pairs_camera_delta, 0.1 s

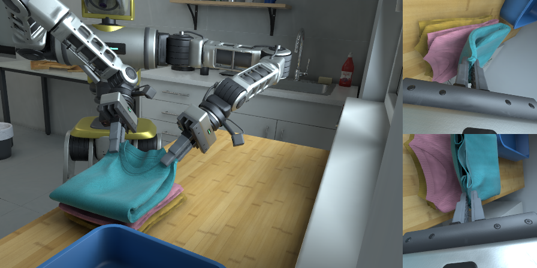R -193 35 777, 4 85 -53, -22 -51 -83, 7. L -70 59 728, -65 72 -26, -22 -51 -83, 7. Base. Camera 386, 6 -95 -31

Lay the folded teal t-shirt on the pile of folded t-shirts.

R: position x=+1 y=+3 z=+3 rotation rx=-0.4 ry=-0.1 rz=+0.0 grip=-1 | L: position x=+1 y=+3 z=+3 rotation rx=-0.1 ry=+0.1 rz=-0.1 grip=-3 | base forward=+0 left=+0 turn_left=+0.0
